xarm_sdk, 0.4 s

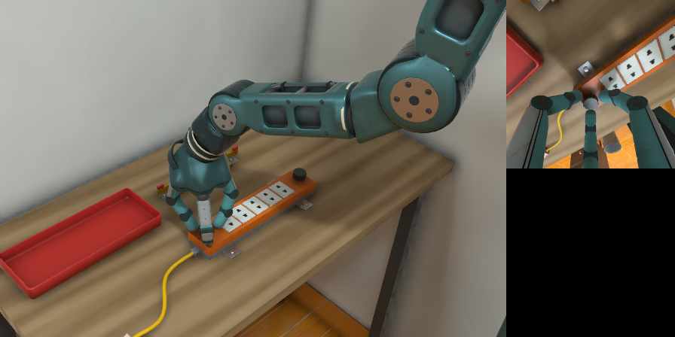R 397 113 47, -10 -5 -99, -90 -43 11, 30, tips 0 -24 153, 20 12 152, -20 12 153. Base. Camera -174 577 733, 57 -56 -61, -67 -74 5
arm.set_servo_cartesian([397.2, 113.0, 47.0, 173.9, 0.0, -64.3])
arm.set_gripper_position(175)
arm.move_thumb(0.0, -23.9, 152.5)
arm.move_index(20.0, 11.6, 152.1)
arm.move_middle(-20.3, 11.7, 152.6)
base.move(0.0, 0.0, 0.0)

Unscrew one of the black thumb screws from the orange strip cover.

arm.set_servo_cartesian([396.4, 112.6, 46.9, 173.9, -0.1, -62.4])
arm.set_gripper_position(120)
arm.move_thumb(0.0, -18.8, 152.5)
arm.move_index(16.0, 9.6, 152.1)
arm.move_middle(-15.3, 8.7, 152.6)
base.move(0.1, 0.0, 0.0)
